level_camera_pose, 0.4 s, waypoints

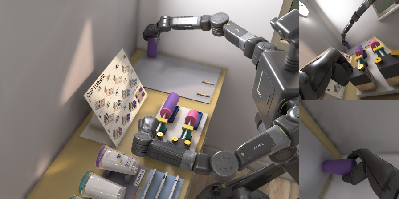R 77 1099 1923, 20 85 48, -92 0 39, 50, tips 14 13 124, 24 78 125, 7 77 125, -9 40 59, -21 40 53. L 75 1075 1107, 13 85 52, -12 53 -84, 0, tips 21 -44 80, 18 -45 123, 6 -43 75, -10 -40 67, -22 -39 60. Base. Camera 2029, 3 63 77, 100 -6 0
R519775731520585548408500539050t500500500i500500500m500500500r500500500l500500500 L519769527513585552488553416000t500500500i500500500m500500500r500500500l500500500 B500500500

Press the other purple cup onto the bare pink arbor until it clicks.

R527770716524593528411509544036t506544486i497476495m499479493r500501498l500501498 L536766519503585553501553415000t500499500i500499500m500500501r500500501l500500501
